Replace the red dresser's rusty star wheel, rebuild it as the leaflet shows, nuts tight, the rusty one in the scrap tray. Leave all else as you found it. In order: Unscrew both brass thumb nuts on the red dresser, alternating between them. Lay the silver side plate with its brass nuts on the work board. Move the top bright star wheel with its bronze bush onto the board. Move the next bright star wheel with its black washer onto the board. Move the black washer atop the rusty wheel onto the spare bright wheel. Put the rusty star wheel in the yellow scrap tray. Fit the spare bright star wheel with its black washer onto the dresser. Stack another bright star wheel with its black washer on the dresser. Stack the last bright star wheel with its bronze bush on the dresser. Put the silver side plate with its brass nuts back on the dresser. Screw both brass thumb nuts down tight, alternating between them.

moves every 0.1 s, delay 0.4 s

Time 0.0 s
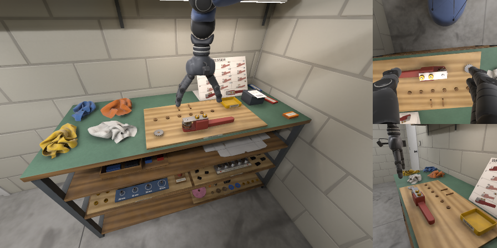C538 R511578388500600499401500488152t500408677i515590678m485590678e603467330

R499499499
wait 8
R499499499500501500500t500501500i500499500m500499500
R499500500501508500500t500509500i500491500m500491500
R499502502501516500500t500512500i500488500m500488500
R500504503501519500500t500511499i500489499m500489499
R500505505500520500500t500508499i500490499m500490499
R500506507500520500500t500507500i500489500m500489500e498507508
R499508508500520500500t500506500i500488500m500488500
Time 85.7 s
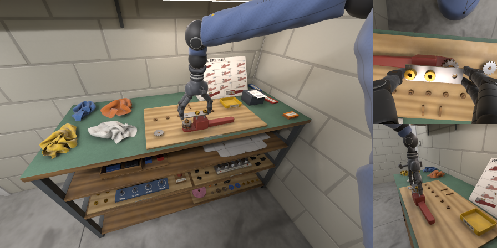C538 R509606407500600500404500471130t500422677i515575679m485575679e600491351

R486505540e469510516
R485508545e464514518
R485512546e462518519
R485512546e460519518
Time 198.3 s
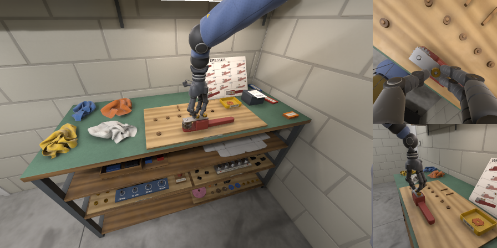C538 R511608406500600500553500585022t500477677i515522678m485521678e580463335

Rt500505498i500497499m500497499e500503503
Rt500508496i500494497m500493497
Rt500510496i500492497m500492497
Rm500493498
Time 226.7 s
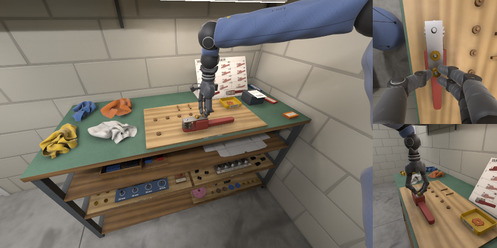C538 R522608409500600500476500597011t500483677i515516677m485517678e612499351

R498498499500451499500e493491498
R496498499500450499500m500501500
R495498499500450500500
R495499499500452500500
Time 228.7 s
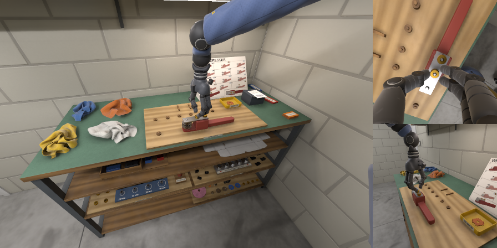C538 R513605408500600500567500426022t500477677i515521678m485522678e592474342

R499499497500449500500
R500501498500449499500e484489493
R500503498500451499500
R499504498500453500500e492498500
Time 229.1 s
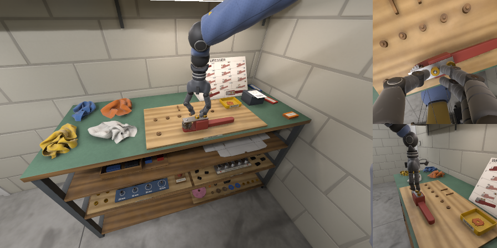C538 R511606407500600500600500495022t500477677i515521678m485522678e586467338

R500506498500452500500e501504504
R502506499500455500500t500504500i500496500m500497500e504507506
R500504499500472500500t500505500m500496500e505508507
Rt500505500i500496500e507509507
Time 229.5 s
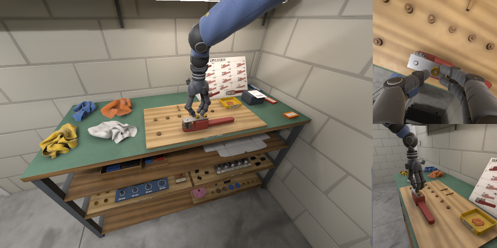C538 R511607407501600500577500564022t500477677i515521678m485522678e579462335

Rt500501500i500495500m500496500
R499498499500500500500t500499500i500501500m500496500
Ri500501500m500499500
Rt500505498i500497498m500499499
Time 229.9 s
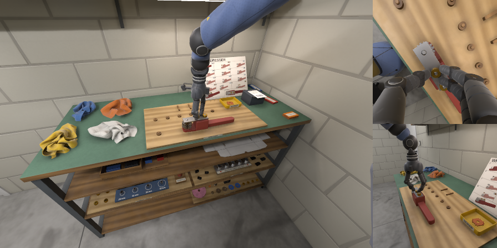C538 R512609406500600500528500596017t500480677i515519678m485519678e580463336

Rt500509497i500494498m500497498
Rt500506498i500496499m500498499
Rt500506498i500496499m500497499
Rt500505498
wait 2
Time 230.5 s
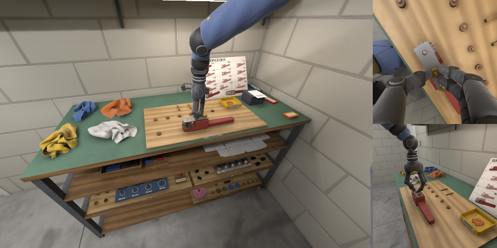C538 R512609406500600500527500596013t500482676i515517678m485517677e581464337

R499499499500521500500t500504499e523524517
R499499500500542500500e532534522
R501501500500551500500
R499501499500552500500t500503499
R498501499500552500500i500501501
R499501500500552500500i500499500e508517511
R500501500500552500500
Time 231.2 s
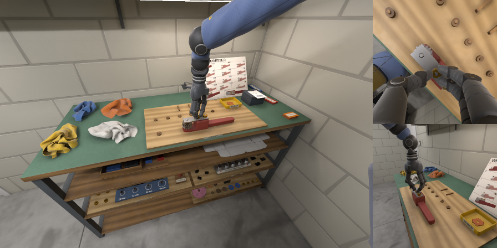C538 R512609407500600500554500584009t500484676i515514677m485516677e589471341

R500501500500552500500
R500501500500551500500t500503499
R500501500500552500500e506516509
R500501500500552500500
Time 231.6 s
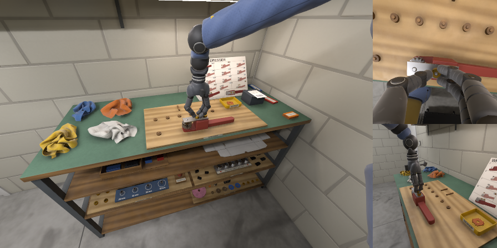C538 R511609407500600500597500524009t500484676i515514677m485516677e594478345

R501501499500552500500
R501502499500552500500e507516508
R501502499500551500500
R500501499500550500500
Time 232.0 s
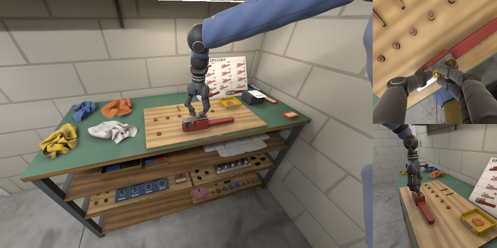C538 R511609408500600501582500443008t500484676i515514677m485516677e598485349

R500501499500550501500e507515507
R501502498500550501500
R500502498500549500500
R500502498499549500500e504514506
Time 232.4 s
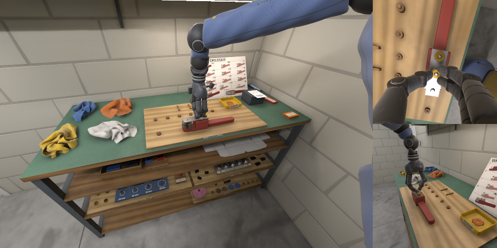C538 R512609408500600501530501404008t500484676i515514677m485516677e601490351

R500502498500549500500
R500501498500550500500
R500502498500550500500e506514505
R500502498500550501500
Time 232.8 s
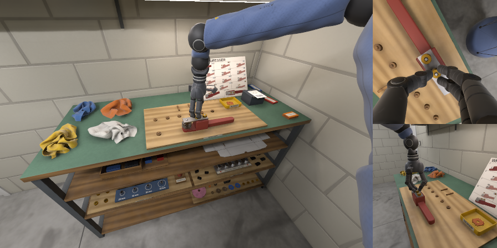C538 R512609408500600500450500413008t500485676i515514677m485516677e604496353

R499501498500550500500e504512505
R499502498500550500500
R499502498500550500500e503512505
R500501498500549500500
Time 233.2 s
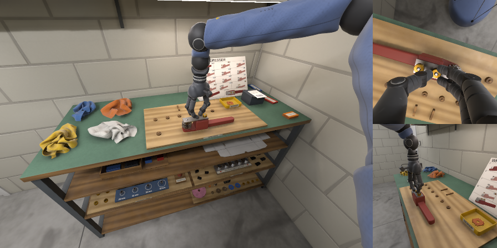C538 R512609407500600500405500468008t500485675i515514677m485516677e606501355

R499502498500548500500e500500500
R499502499500547500500e498494498
R499501499500547500500
R499502499500548500500e503509503
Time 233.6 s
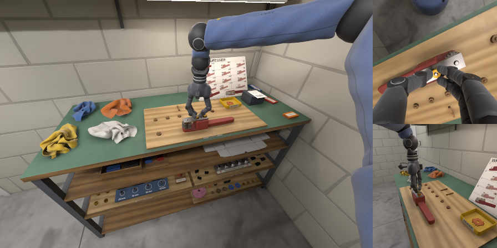C538 R512609407500600500405500530008t500484676i515514677m485516677e607504356

R499501499500544500500t500502500m500499500
R500499499501526500500t500501500m500499500e501501500
R500497499501503500500t500499500i500501500m500501500e498488495
R501496499500480500500t500498500i500503500m500503500e496481492
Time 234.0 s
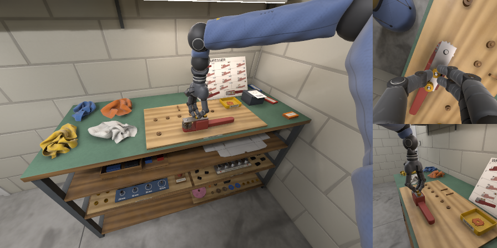C538 R512609407500600500454500589008t500485675i515514677m485516677e607504356

R501494499500464500500t500496500i500504500m500505500e496484493
R501493499500457499500t500496500i500504500m500503500e497489495
R500493499500454499500t500496500i500504500m500502500e497490496
R500493500500452500500i500503501m500502501e497489495
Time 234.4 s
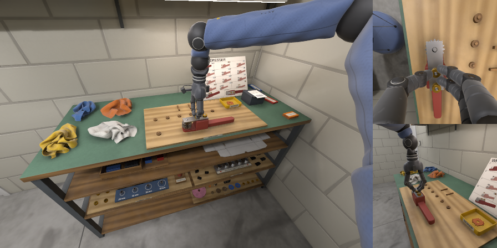C538 R512609406500600500481500598009t500484676i515514677m485515677e606502355

R501495500500453500500t500498501i500503501e497490495
R502498500500453499500e497492496
R503499501500451499500
R502499501500451500500e497491496
